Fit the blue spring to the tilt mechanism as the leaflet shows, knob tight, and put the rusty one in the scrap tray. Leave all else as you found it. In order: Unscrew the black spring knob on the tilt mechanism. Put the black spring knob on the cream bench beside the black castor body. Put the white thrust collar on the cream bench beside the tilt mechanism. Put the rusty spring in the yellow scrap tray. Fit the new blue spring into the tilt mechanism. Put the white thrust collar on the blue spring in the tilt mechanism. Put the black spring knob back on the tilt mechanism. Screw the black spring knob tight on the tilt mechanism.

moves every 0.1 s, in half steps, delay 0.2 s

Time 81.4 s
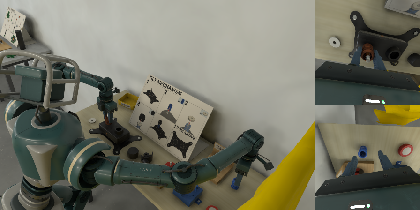C535 R590711420499600500450499413060e525669385 L441713510500600500570500429033e375664546

hold
hold
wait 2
R503514514500500500494 L500484500
R505530526500500500490 L500466500
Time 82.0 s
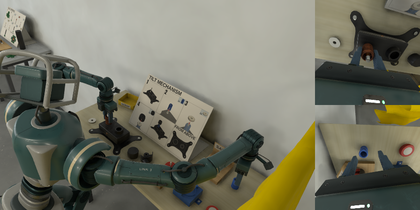C535 R590711421500600500450500413060e525669385 L441713510500600500570500429033e375664546

R504550523 L502446501
R503562510501500498497 L502432501
R502558501 L501424503
R500542500 L502428505
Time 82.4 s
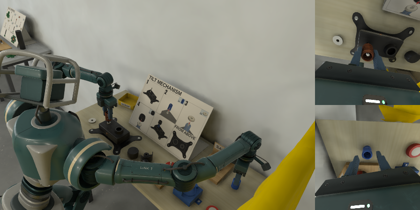C535 R591718425500600500450499413048e526671389 L441705510500600500570500429033e375661546

R500520500 L506448513
R500506500 L508470520
L505488515
hold
